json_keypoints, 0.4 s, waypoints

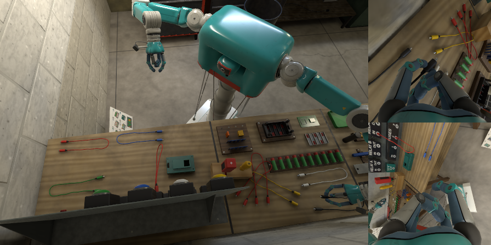R 399 -241 1129, 46 44 -78, -78 -22 -58, 0, tips 0 22 80, 15 0 123, 0 -7 98, -15 0 123. L 334 725 945, 45 -45 -77, 55 -53 64, 0, tips 0 -22 80, 15 0 124, 0 7 98, -6 0 120. Base. Camera 797 249 1860, -33 -26 -91, -64 77 1
{"right": {"points": [344.6, -293.5, 1222.4, 407.1, -238.9, 1135.1, 391.4, -243.3, 1123.5], "thumb": [0.0, 22.2, 79.9], "index": [15.2, 0.0, 122.8], "middle": [0.0, -7.4, 97.9], "ring": [-14.8, 0.0, 123.0]}, "left": {"points": [279.6, 779.0, 1037.3, 339.4, 719.2, 951.5, 328.3, 729.9, 938.7], "thumb": [0.0, -22.0, 79.8], "index": [15.1, 0.0, 124.5], "middle": [0.0, 7.5, 97.9], "ring": [-5.8, 0.0, 120.2]}, "base": [0.0, 0.0, 0.000]}

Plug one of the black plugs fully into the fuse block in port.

{"right": {"points": [344.6, -293.7, 1222.3, 407.1, -239.1, 1135.0, 391.4, -243.4, 1123.4], "thumb": [0.0, 23.6, 85.4], "index": [15.3, 0.0, 122.4], "middle": [0.0, -17.3, 87.3], "ring": [-14.7, 0.0, 123.0]}, "left": {"points": [272.6, 776.1, 1117.9, 340.4, 713.8, 1040.3, 330.0, 723.4, 1026.1], "thumb": [0.0, -23.4, 85.1], "index": [0.8, 0.0, 118.0], "middle": [0.0, 16.4, 87.2], "ring": [8.7, 0.0, 110.5]}, "base": [0.0, 0.0, 0.001]}
